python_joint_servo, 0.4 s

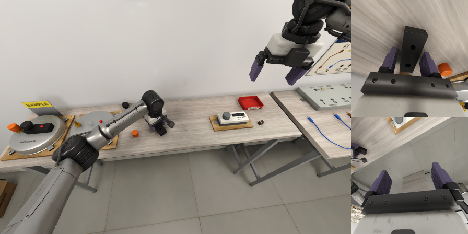R joints 123 28 -111 68 -61 97 -143, 609 -213 368, 0 0 -100, 0 -100 0, 94. L joints 63 26 -61 78 63 -100 -87, 611 172 29, 0 0 -100, -76 65 0, 55. Torso joints 299. Base. Camera 235 12 592, 62 10 -78, 16 -99 0
right.servo_j([2.152, 0.483, -1.944, 1.187, -1.071, 1.691, -2.504])
right.gripper.move(0.094)
left.servo_j([1.099, 0.456, -1.066, 1.367, 1.091, -1.737, -1.516])
left.gripper.move(0.055)
torso.move(0.299)
base.move(0.000, 0.000, 0.000)

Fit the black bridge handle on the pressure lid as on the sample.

left.servo_j([1.086, 0.456, -1.071, 1.362, 1.081, -1.720, -1.519])
left.gripper.move(0.049)
